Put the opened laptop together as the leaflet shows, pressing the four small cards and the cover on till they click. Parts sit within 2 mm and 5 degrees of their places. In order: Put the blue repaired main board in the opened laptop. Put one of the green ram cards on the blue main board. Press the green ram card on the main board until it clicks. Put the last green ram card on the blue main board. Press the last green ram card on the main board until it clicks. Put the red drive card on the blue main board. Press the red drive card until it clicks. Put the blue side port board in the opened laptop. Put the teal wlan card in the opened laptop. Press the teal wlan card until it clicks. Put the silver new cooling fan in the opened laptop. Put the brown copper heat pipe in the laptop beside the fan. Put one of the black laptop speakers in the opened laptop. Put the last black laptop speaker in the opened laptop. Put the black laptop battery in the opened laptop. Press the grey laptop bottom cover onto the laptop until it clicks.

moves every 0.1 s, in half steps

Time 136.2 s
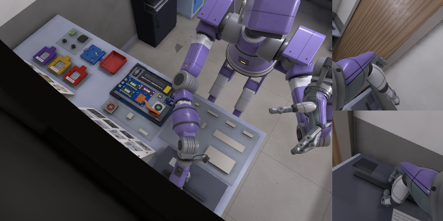C563 R509765290517597483443496418014t517526606i517568607m506543574r490540566e512718394 L573646310409525467465495593096t515512623i521394624m504394625r487393622e626702327

R500506500
hold
hold
Rt501505500i501495500
hold
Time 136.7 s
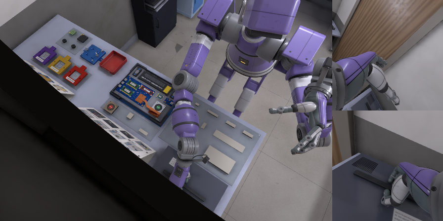C563 R509766290517597483443496418012t517528606i517567608m506543574r490540566e512718394 L573646310409525467465495593096t515512623i521394624m504394625r487393622e626702327

Ri500495500
Ri500495500
Rt500501500
Rt500496500i501495500
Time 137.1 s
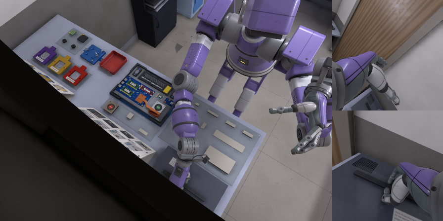C563 R509766290517597483443496418006t518531607i518561608m506543574r490540566e512718394 L573646310409525467465495593096t515512623i521394624m504394625r487393622e626702327

Rt500499499i500499499
Rt500504498i501497498m500500498r500500498
Rt500508497i501495497m500500497r500500497
Rt500507497i501494497m500500497r500500497
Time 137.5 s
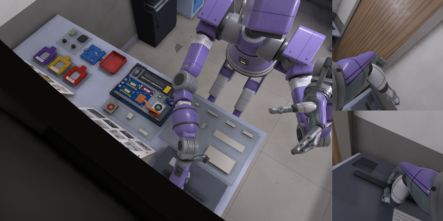C563 R509766290517597483443496418005t518531606i519559607m506543573r490540565e512718394 L573646310409525467465495593096t515512623i521394624m504394625r487393622e626702327

Rt500508497i501492497m500500497r500500497
Rm500500497r500500497
Rt501507497m500500497r500500497
Ri502491495m500500497r500501497
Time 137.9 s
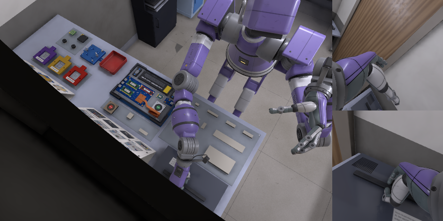C563 R509765290517597483443496418004t517532607i518559608m507544569r490540561e511717394 L573646310409524467465495593096t515512623i521394624m504394625r487393622e626702327

hold
R500500500m500500497r500501498
R500494500
R502482501m500501497r500501498e485488500
